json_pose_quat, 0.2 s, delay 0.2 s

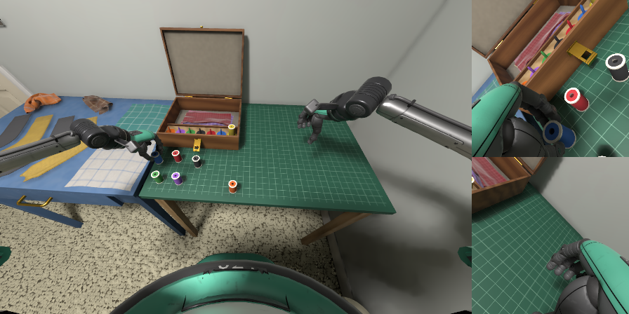R 504 -239 174, 1 0 -100, 99 14 1, 60, tips 15 9 124, 21 84 125, 4 85 126, -13 85 122, -28 87 110. L 483 306 82, 0 1 -100, -93 37 0, 22, tips 14 -26 124, 24 -63 126, 6 -64 125, -10 -42 56, -22 -41 51. Base. Head 0 48. Camera 109 0 547, 61 0 -79, 0 -100 0
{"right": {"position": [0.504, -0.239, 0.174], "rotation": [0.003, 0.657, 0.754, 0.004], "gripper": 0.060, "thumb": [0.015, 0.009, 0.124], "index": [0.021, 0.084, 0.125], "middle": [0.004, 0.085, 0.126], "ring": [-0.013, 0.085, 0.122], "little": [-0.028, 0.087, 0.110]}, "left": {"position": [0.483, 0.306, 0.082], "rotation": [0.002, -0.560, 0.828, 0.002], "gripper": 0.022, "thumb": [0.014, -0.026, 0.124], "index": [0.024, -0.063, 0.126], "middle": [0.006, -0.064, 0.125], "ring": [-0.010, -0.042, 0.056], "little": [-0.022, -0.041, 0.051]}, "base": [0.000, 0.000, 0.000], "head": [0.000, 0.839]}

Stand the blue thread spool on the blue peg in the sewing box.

{"right": {"index": [0.021, 0.085, 0.125], "ring": [-0.012, 0.085, 0.122]}, "left": {"position": [0.498, 0.282, 0.127], "rotation": [-0.002, -0.583, 0.813, 0.001], "gripper": 0.008, "thumb": [0.016, -0.043, 0.120], "index": [0.023, -0.053, 0.123], "middle": [0.006, -0.057, 0.122], "little": [-0.021, -0.041, 0.051]}}
